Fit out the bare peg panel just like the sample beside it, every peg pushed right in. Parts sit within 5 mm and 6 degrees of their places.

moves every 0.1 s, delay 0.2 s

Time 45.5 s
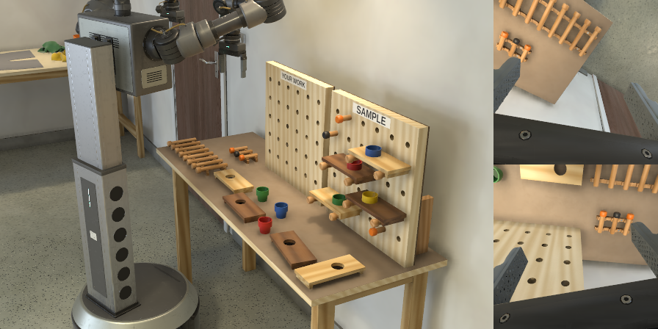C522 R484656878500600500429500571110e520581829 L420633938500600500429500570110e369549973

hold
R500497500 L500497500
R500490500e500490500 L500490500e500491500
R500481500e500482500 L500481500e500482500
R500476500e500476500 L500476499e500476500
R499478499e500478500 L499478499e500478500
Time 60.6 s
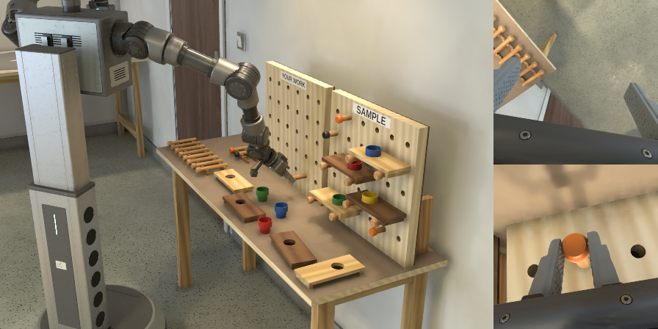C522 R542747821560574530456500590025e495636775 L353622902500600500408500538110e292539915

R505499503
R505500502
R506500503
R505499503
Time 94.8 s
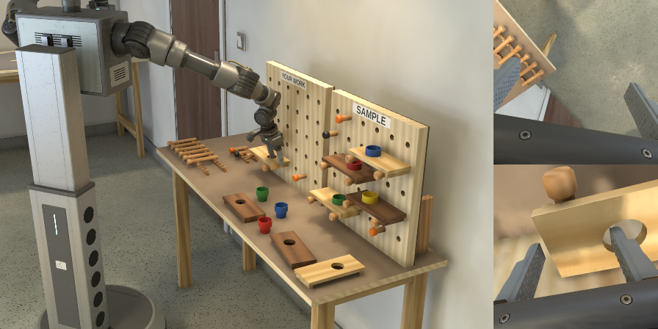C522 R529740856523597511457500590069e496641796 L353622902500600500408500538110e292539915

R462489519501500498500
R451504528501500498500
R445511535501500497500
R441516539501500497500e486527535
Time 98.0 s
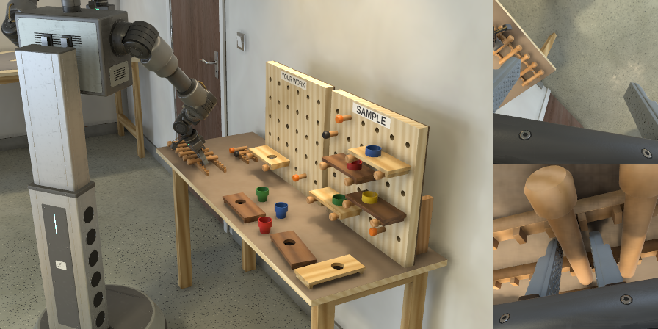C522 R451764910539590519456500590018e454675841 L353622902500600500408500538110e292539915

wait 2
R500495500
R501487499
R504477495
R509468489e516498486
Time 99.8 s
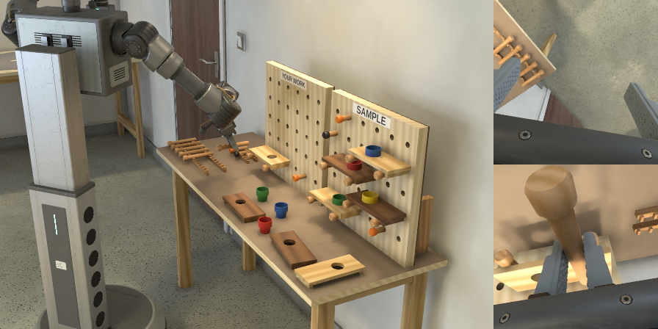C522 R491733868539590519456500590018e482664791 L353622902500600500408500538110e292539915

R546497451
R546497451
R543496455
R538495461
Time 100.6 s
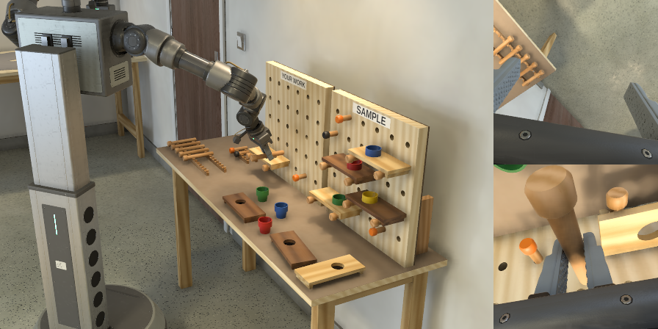C522 R524730834539590519456500590018e492635766 L353622902500600500408500538110e292539915

R515500508
R507499504
hold
hold
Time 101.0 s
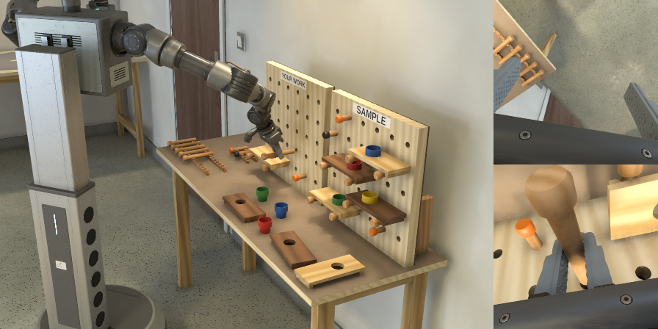C522 R532729837539590519456500590018e492638769 L353622902500600500408500538110e292539915

hold
R500500500
R501500500
R502500501
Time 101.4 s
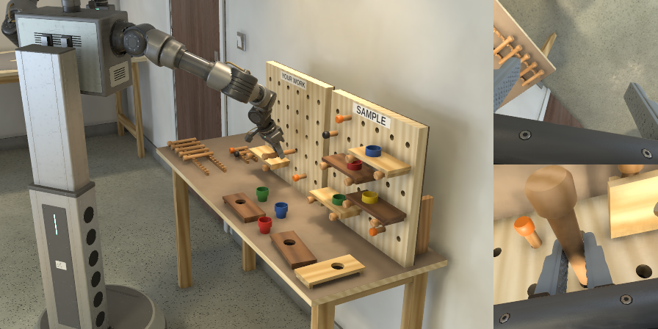C522 R532729837539590519456500590018e492638768 L353622902500600500408500538110e292539915

R504500502
R505500502
R505499502
R505499503
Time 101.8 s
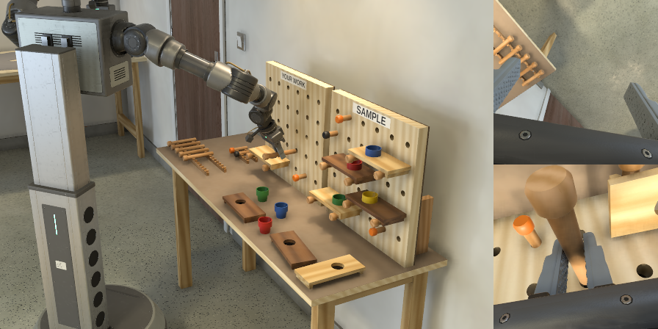C522 R533729837539590519456500590018e492638769 L353622902500600500408500538110e292539915

hold
hold
hold
R504500502
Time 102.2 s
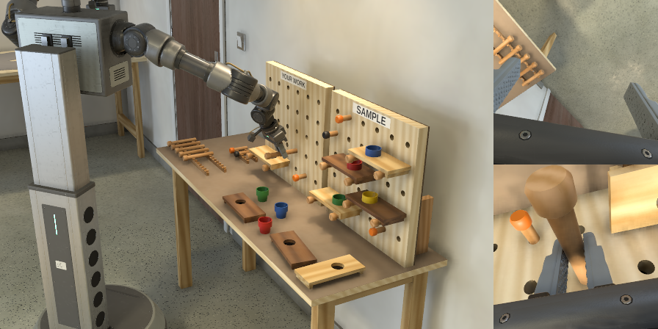C522 R535729838539590519456500590018e492639770 L353622902500600500408500538110e292539915

R508500504
R511500506
R511500506
R511500505
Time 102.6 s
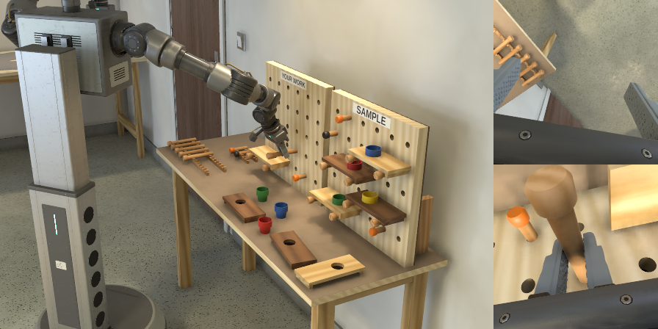C522 R538729839539590519456500590018e492640772 L353622902500600500408500538110e292539915

R510500505
R507500503
hold
hold
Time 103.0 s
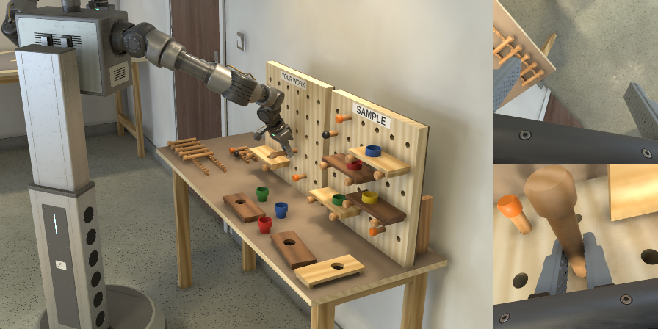C522 R541729841539590519456500590018e492642774 L353622902500600500408500538110e292539915

R501500500500501500516
hold
hold
R500499500500500500500
hold
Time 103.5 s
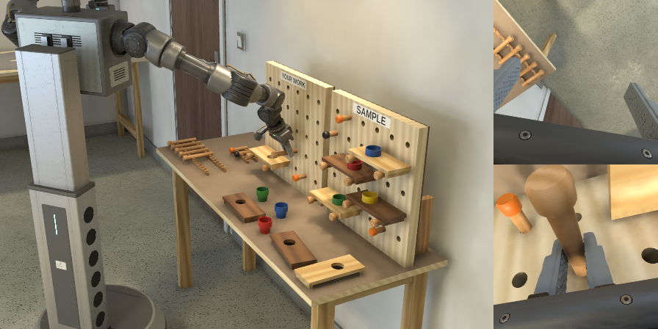C522 R542729841539590519457500590033e492642774 L353622902500600500408500538110e292539915

hold
R500500500
hold
hold
hold
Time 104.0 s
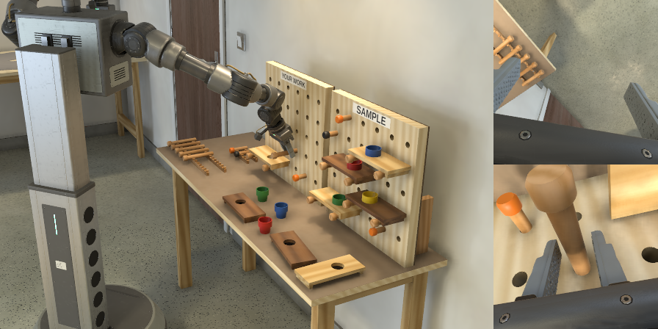C522 R542729841539590519457500590034e492642774 L353622902500600500408500538110e292539915

R499498500
R495491498
R490482497
R481474500500500499500
R472472506501500498504e505481493
R461481520501500497500e502497502
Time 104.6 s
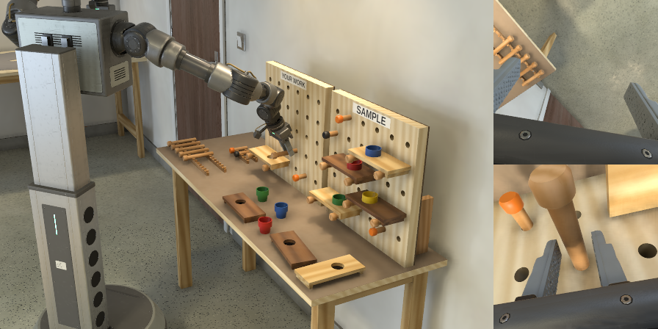C522 R539725841539590519457500590034e493637772 L353622902500600500408500538110e292539915

R452493531502500497500
R447502540502500496500
R445505543502500496500
R444507545502500495500
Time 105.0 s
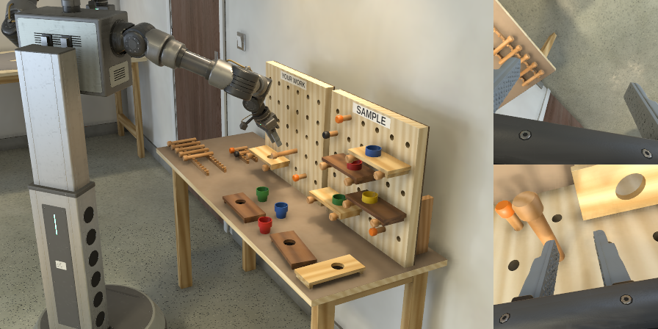C522 R523718849543588521457500590038e493642775 L353622902500600500408500538110e292539915

R443510545502500495500
R444513544503500495500
R445516543503500495500
R445521543502500495500e462544539
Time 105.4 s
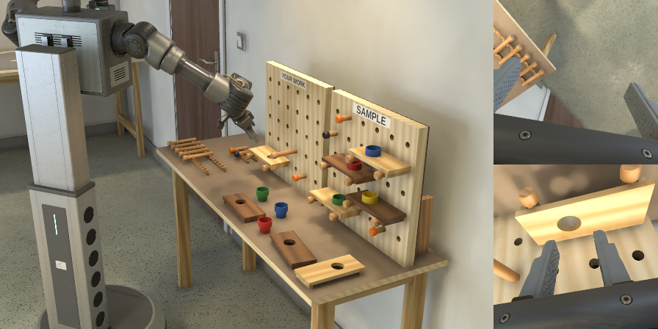C522 R501722867548584523457500590038e484661792 L353622902500600500408500538110e292539915

R446524541502500495500e469531534
R446527540502500495500
R448527539503500495500
R450528539503500495500
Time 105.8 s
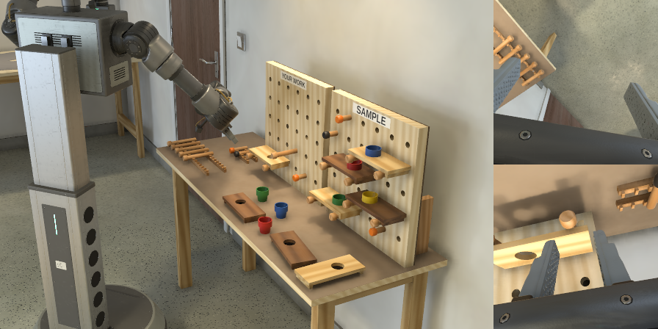C522 R479730884554580526457500590038e472674808 L353622902500600500408500538110e292539915

R450529540503500495500
R448529540502499496500
R449528539502499496500
R452525536502500496500e454501554
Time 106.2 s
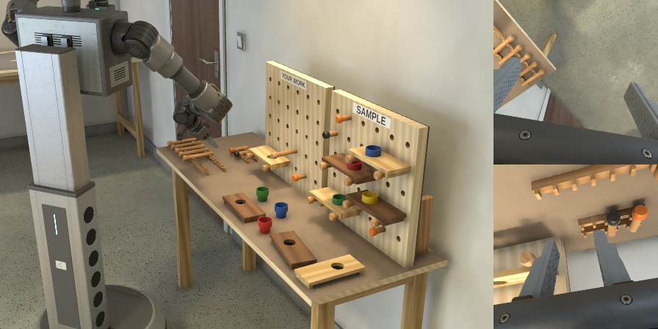C522 R459741900560575529457500590038e464673832 L353622902500600500408500538110e292539915

R457520532502500496500e453500547
R466514525502500497500
R477509516
R489504508
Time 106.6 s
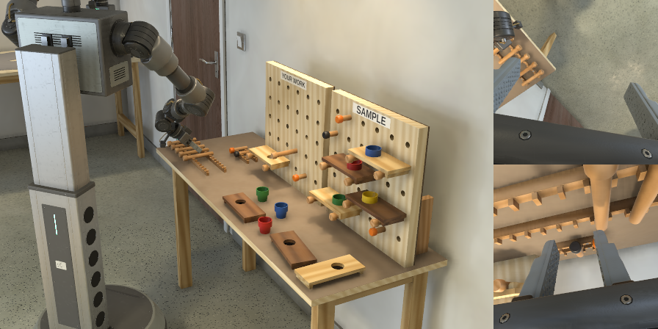C522 R441751914564570530457500590038e446673850 L353622902500600500408500538110e292539915

R496502502500499500500
hold
hold
hold
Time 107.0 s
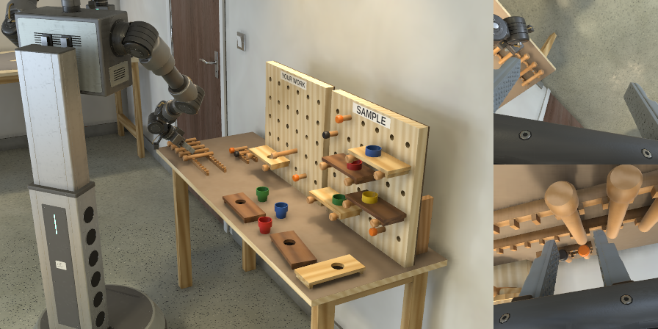C522 R437752917565569531457500590038e443673853 L353622902500600500408500538110e292539915

R506506503
R512513506
R517519508
R518520509500500501500
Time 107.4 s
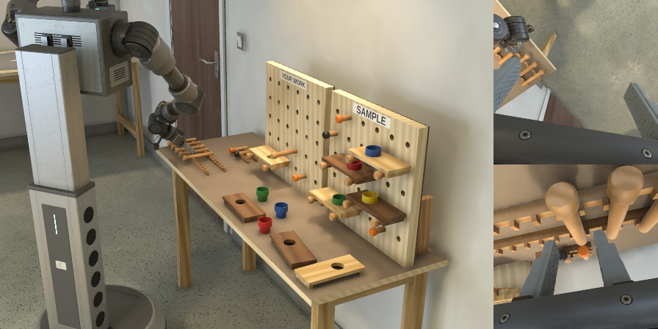C522 R438754918565569531457500590038e442673854 L353622902500600500408500538110e292539915

R517517508
R514514507500500500462
R508509504
hold
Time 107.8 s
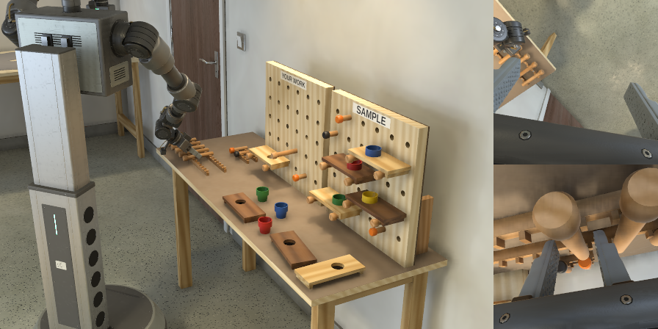C522 R445761921565570531457500590038e439672856 L353622902500600500408500538110e292539915

R500501500
hold
hold
hold
hold
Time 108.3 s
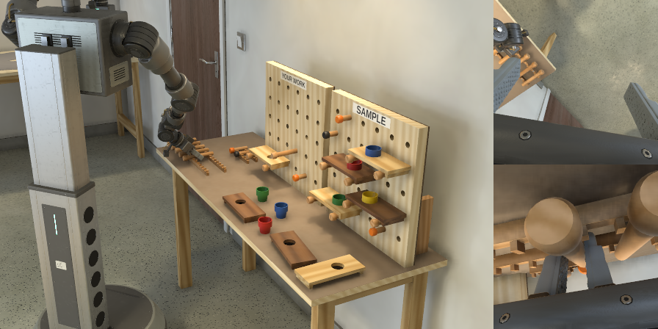C522 R447763922565569531457500590018e438672857 L353622902500600500408500538110e292539915

R500499499
R500492499
R500481500
R500469500
R500459500
R501452500500500500500
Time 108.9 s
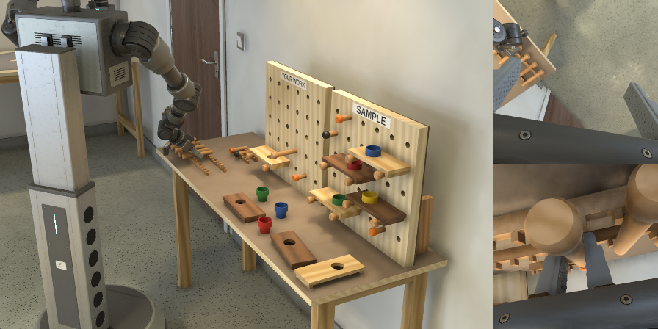C522 R446758922565569531457500590018e443671855 L353622902500600500408500538110e292539915

R501451500
R502460500
R502472500
R501486500
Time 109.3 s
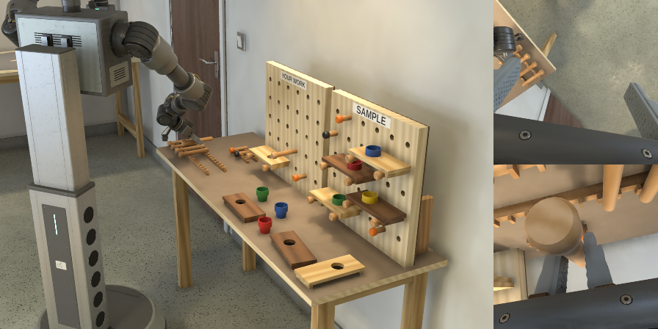C522 R446740922564570532456500590018e452670849 L353622902500600500408500538110e292539915

R500495500
hold
hold
B500500497
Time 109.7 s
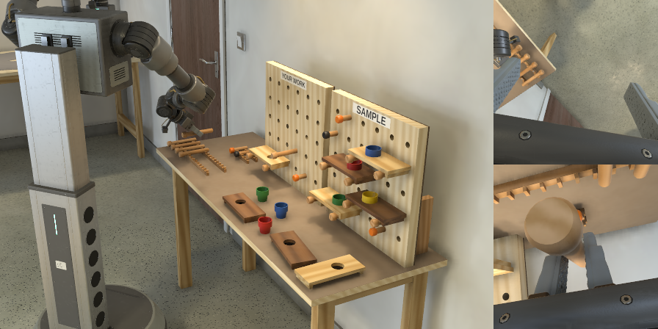C522 R447735922565570531457500590018e452671848 L353622902500600500408500538110e292539915

B500500489
B500500478
B500500466
R502500499 L502500499 B500500454
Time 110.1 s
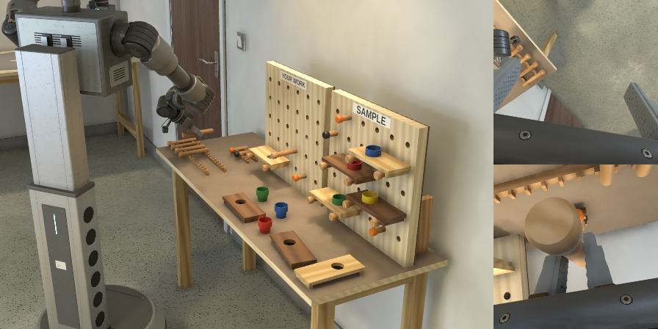C522 R449735920565569530458500591018e453671845 L354622902500600500408500540110e295539917

B500500444
R502500498 L502500499 B499500437
B499500430
B499500425
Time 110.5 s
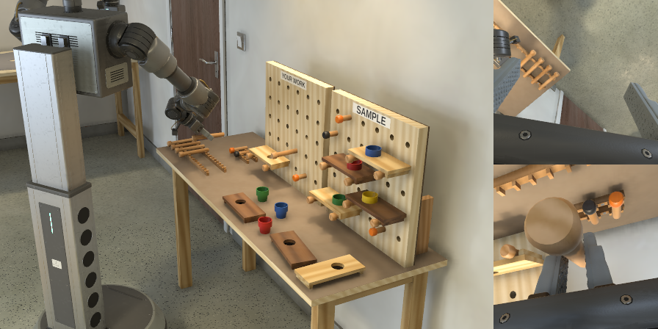C522 R465735904569570520472500596018e458671827 L368622899500600500415500553110e313539923

L500499499 B499500421
B499500421
B499500422
B499500423
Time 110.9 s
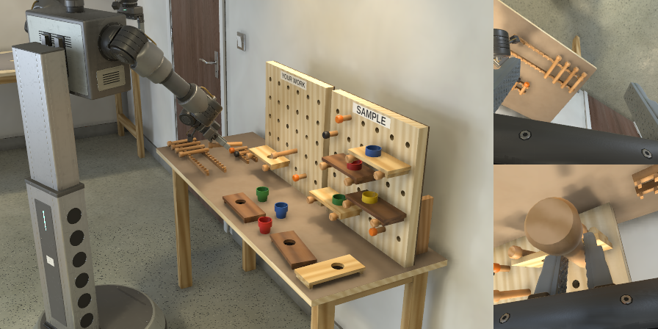C522 R483735873572570504494500600018e460671799 L389622891500600500429500570110e341539926

B499500428
B499500435
B499500442
B499499450
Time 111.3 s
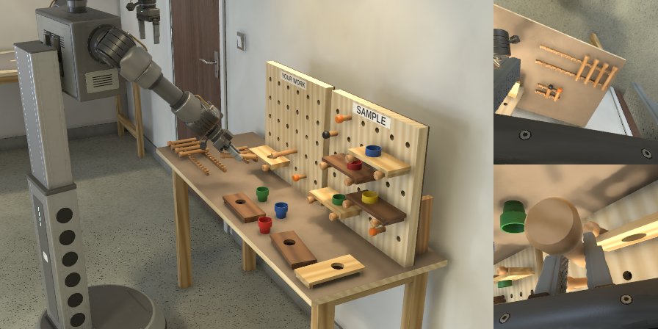C522 R495735840571570489516500599018e456671774 L406622878500600500446500584110e367539923

R499500501 B499499461
L499500501 B499499473
B499499484
R499499502 L498500502
